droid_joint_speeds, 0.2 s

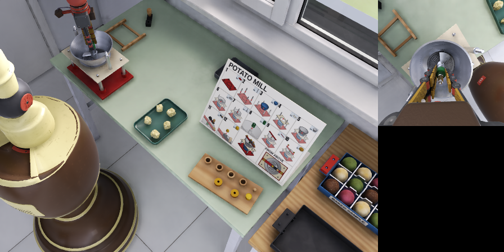R joints 0 1 31 111 0 37 59, 475 6 193, 0 0 -100, -86 -52 0, 23. Torso joints 183. Base. Camera -400 -725 1254, 50 17 -85, 33 -94 0

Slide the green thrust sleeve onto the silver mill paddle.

[0.00, 0.00, 0.00, 0.00, 0.00, 0.00, 0.00, 0.74, 0.000, 0.000, 0.000, 0.00]
